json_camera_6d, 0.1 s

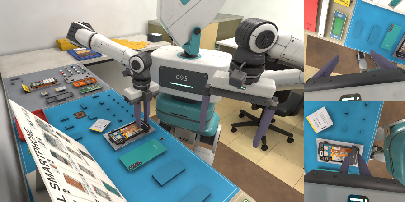R -39 88 784, -1 86 52, 79 -31 53, 28. L 207 89 516, -1 86 52, -90 -23 37, 128. Base. Camera 514, 0 -86 -52
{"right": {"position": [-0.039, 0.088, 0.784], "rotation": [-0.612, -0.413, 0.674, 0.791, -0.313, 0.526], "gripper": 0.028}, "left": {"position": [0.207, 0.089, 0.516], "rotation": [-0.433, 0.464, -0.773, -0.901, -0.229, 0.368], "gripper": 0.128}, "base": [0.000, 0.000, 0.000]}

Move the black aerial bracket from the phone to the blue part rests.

{"right": {"position": [-0.039, 0.089, 0.785], "rotation": [-0.612, -0.413, 0.675, 0.791, -0.315, 0.525], "gripper": 0.018}, "left": {"position": [0.207, 0.089, 0.516], "rotation": [-0.433, 0.464, -0.773, -0.901, -0.229, 0.368], "gripper": 0.128}, "base": [0.000, 0.000, 0.000]}
